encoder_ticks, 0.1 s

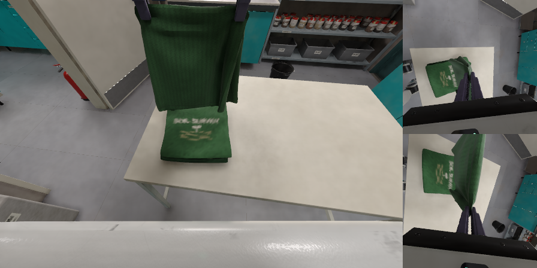R joints 122 16 -92 67 -81 95 -38, 581 -93 1228, 35 -1 -94, 93 -3 35, 7. L joints 122 22 -93 69 -81 95 -45, 586 135 1229, 35 -1 -94, 93 -3 35, 7. Torso joints 386. Base. Head 0 55. Camera 142 0 1344, 57 0 -82, 0 -100 0
3433,2234,1000,2806,1127,3133,1616,7,3434,2304,994,2832,1131,3126,1537,7,386,0,0,2048,2047,2673

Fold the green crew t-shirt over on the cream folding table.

3439,2240,1012,2824,1164,3174,1635,7,3441,2313,1005,2852,1167,3169,1555,6,386,0,0,2048,2047,2672
